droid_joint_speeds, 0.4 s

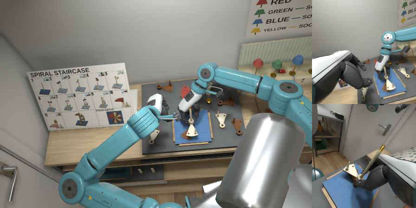R joints 83 2 -81 53 113 -72 -49, 485 71 887, -29 0 -96, -11 99 4, 6, tips 17 31 124, 17 61 126, 7 45 63. L joints 82 56 -49 135 70 -88 78, 442 157 1080, 0 -34 -94, -100 1 0, 17, tips 15 -25 124, 15 -69 126, 7 -44 74. Torso joints 272. Base. Camera -28 191 1953, 51 0 -86, -24 -96 -14

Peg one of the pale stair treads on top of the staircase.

[-0.03, -0.09, 0.01, -0.19, 0.01, -0.09, -0.19, 1.00, 0.000, 0.000, 0.000, 0.000, 0.000, 0.000, 0.000, 0.000, 0.000, 0.00, 0.00, 0.00, 0.00, 0.00, 0.00, 0.00, 0.83, 0.000, 0.000, 0.000, 0.000, 0.000, 0.000, 0.000, 0.000, 0.000, 0.000, 0.000, 0.000, 0.000]
